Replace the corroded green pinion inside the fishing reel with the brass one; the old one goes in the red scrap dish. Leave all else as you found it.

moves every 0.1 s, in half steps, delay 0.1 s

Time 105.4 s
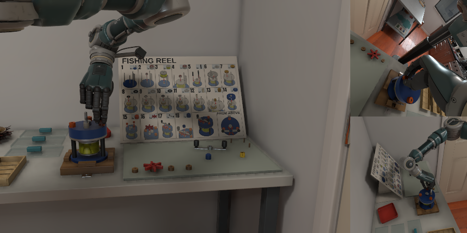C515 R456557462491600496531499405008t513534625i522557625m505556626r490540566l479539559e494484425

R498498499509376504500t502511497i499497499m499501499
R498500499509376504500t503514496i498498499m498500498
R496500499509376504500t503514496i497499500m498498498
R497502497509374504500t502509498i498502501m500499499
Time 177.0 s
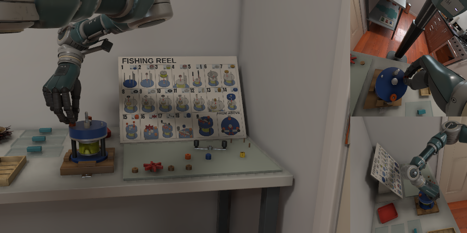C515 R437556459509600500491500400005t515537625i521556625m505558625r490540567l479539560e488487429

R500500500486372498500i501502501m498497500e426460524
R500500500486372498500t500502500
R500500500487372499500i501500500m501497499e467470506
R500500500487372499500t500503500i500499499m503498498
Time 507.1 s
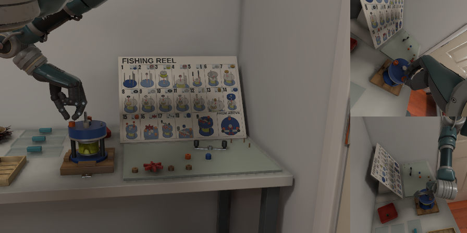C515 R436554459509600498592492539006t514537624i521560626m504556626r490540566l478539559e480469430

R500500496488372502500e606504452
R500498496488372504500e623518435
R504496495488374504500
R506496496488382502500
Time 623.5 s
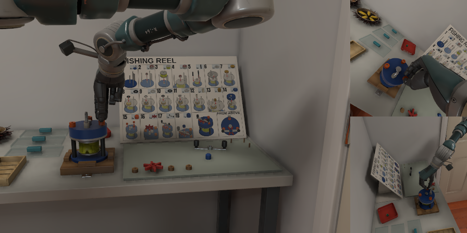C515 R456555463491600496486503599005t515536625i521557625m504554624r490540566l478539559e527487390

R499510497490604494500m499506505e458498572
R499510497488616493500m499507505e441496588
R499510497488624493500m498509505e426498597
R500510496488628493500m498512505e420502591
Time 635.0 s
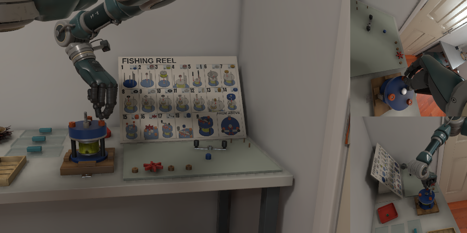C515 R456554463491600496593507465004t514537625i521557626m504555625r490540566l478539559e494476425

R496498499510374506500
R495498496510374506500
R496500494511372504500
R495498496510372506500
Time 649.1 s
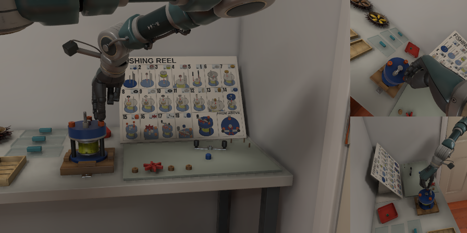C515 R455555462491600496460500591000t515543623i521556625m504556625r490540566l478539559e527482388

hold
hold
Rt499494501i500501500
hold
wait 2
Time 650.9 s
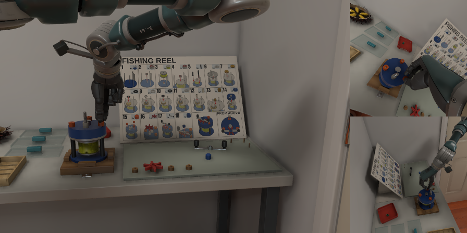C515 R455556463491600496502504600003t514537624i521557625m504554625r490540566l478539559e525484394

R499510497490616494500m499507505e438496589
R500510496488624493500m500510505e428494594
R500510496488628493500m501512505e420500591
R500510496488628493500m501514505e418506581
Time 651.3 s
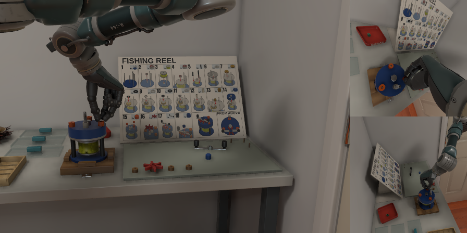C515 R455556463491600496575509565004t514537624i521557625m504554625r490540566l478539559e511483412

R500510496488628493500m501515505e423514568
R500512496488626493500m499514504
R502512494490626494500m498513504
R502510494490626494500m496510504
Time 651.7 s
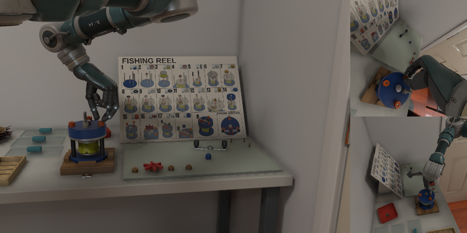C515 R455556463491600496598508483005t514537624i521557625m504558625r490540566l478539559e498486423

R503510493489628496500m496508504
R501508492489628496500m497504504
R499508491489628496500m499502503
R497508492490626494500m501501503
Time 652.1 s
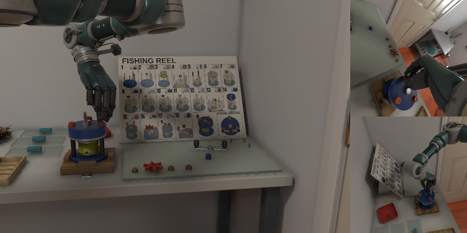C515 R456556463491600496549501413004t514537624i521557625m502555625r490540566l478539559e495491425

R496508494490626494500m502502504e516470492
R496508494491626494500m503504504
R498508499491628494500m503507504e552478467
R499510497489628496500m503508503
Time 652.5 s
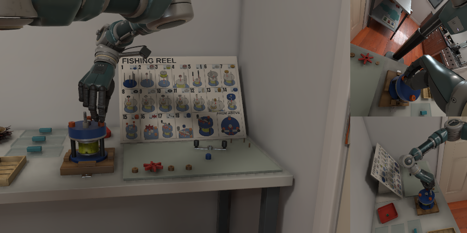C515 R455556462491600496466493406003t514537624i521557625m506553626r490540566l478539559e501487421

R501510498489628496500m500511503
R500510496490628494500m496510502
R499510493490628494500
R496508494490624494500m495506502
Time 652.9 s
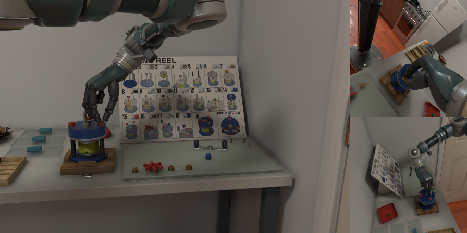C515 R456557462492600496406491468009t513536624i521557625m503563627r490540566l478539559e516488407

R495502496491618496500t501501500m499495499
R495500496493602497500t502502500i499500500m502492498e543488431
R495500496496564499500t503503500
R494498498t503504499
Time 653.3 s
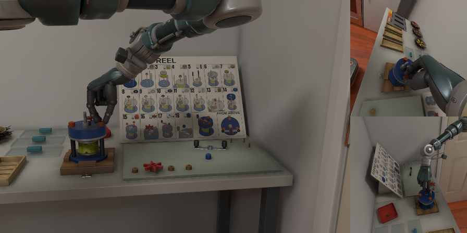C515 R456557462492600495406494534007t514536625i521557625m504558626r490540566l478539559e525485394

R496490499502492501500t503505499i499499500m501495498
R497482497504462501500t502506498i500499500m501494497
R499484497507422503500t501505498i501500500m500496498
R501492498509390504500t499499500m500501500
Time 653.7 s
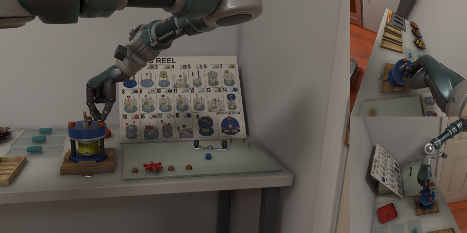C515 R456555462492600496401493510000t517541623i521556625m505552624r490540566l478539559e523486397

R498498499510374506500t498496501m499503501
R498498499510372506500t498496501
R498498499510372506500m500502501e418504586
R499498497509372504500m500501501
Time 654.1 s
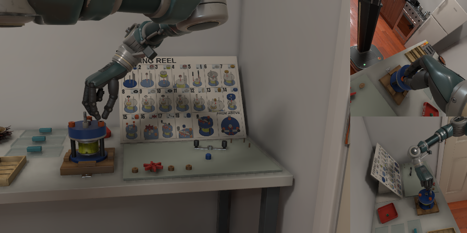C515 R456555462491600497429491430004t515537624i521557625m504555625r490540566l478539559e509488414

R499498497510370502500
R500496500510370502500
R500498500511372504500
R500498500511372504500
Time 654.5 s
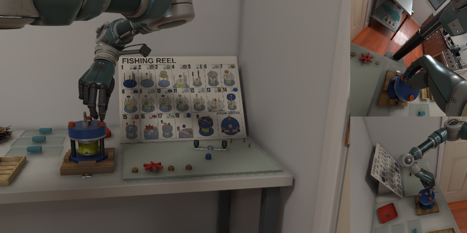C515 R455555462490599496511497401004t515537624i521557625m504556625r490540566l478539559e496487424

R498498499512372503500
R498498499512372503500
R498498499512372503500
R498498499509372504500e521472485
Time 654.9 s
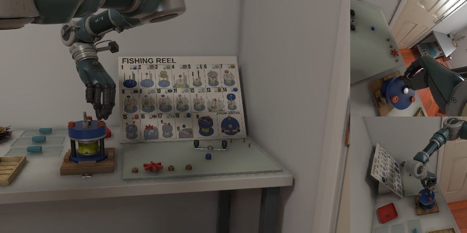C515 R455555463491599496584506447004t515537624i521557625m504556625r490540566l478539559e495483425

R496498499509372504500
R497500497511374504500
R497500497511374504500
R497500497510374506500e572492439
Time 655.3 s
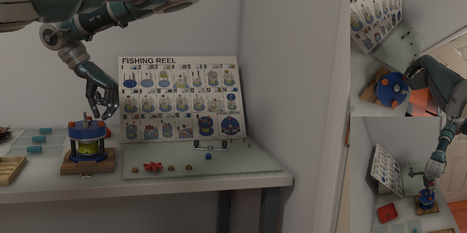C515 R455555463491600496597510522004t515537624i521557625m504556625r490540566l478539559e501479421

R495498496510372506500
R496498494510374506500
R498500495510376506500
R499500497510382506500
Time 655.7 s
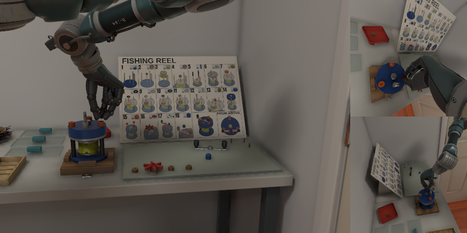C515 R455554462492600495534508594004t515537624i521557625m504556625r490540566l478539559e520480401

R499500497510396506500
R499502497509412506500
R500502500509424506500
R502502501507450505500e509498478
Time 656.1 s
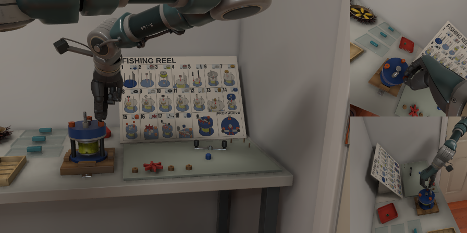C515 R455555462492600495469502595004t515537624i521557625m504556625r490540566l478539559e527483389

R500500500503478503500
hold
hold
hold
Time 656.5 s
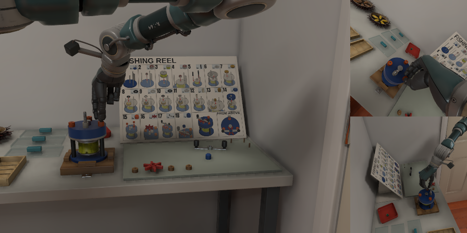C515 R455555462491600496459500591004t515537624i521557625m504556625r490540566l478539559e528482389

R499506497
R497514497500504500500
R497512497498522499500e497514507
R496506499497544497500e495516513
R497504497493572495500t500499501
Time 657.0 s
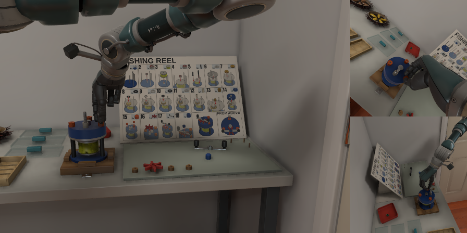C515 R455557462491600496468501595005t515537624i521557625m504556625r490540566l478539559e527484390

R496504499491592494500m501498500
R498504499491608494500m501497499
R498502499490618494500t501501500m501495498
R498500499490624494500t501503499i499500500m500495498e422492596
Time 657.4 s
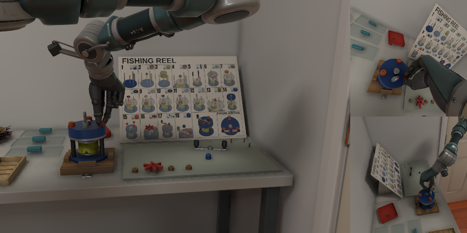C515 R455557462491599496532507594007t514534625i521557625m505557626r490540566l478539559e519484403

R498500499490628494500t502506498m499494497
R498500499490628492500
R499500497489628491500
R499502497488626493500
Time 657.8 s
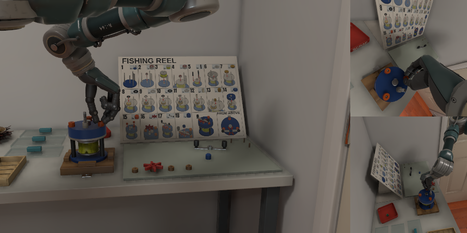C515 R455557463491599497593510535006t514536624i520557626m503555625r490540566l478539559e504485419

R499502497488626493500
R500502496490626494500t501500500i501499500m501500500
R498500495490628494500m502501501
R500502496489628496500t501499501i502499499m503501501
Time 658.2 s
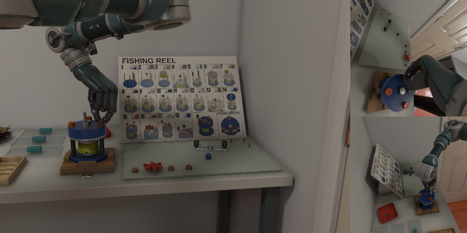C515 R455557463491600496587506450005t514536624i521557626m504556625r490540566l478539559e495490425

R500502496489626496500t501500501i501499499
R498502495489626496500t501501500m501497499e501466503
R495502496490628494500t501504499i499500500m499495498e516454493
R499498497491628494500
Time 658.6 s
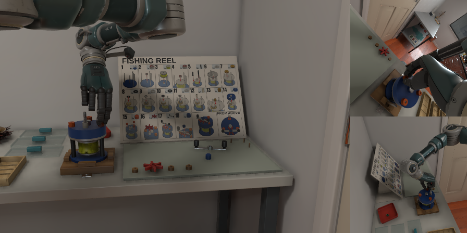C515 R455558462491600496517497402009t515534625i522557625m506558626r490540566l478539559e496487425

R498500495491626496500t501505498i498500501m497496498
R498500495490626498500t501507497i497500501m497495497
R498500495489628496500t502509496i497498500m498493497
R495498496489628496500t502510497i498496499
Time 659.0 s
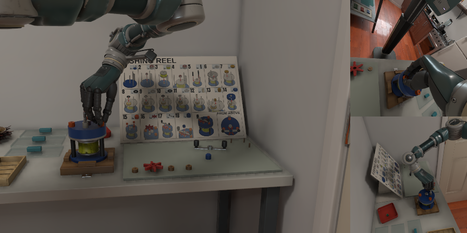C515 R456557462491600496435492424007t514535624i520559626m503556625r490540566l478539559e509488414

R494506498490628494500t502509498i501497499m501493497
R492506499490624494500t500503501i502500500m503494498
R495506496489618496500t498499502i504502499m503498499
R496506494493598497500t496494503i504503500m503499500
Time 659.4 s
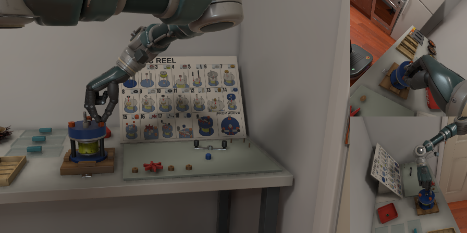C515 R455556462492600496400492501000t517541623i520555625m504554625r490540566l478539559e523487398

R496508494496560499500t496490503i502502500m503500500
R496504494498520499500t497487502i499500500m501501499
R498494495500490500500t498486501m498501499
R501486496502460501500t499485500i498499500m497502500
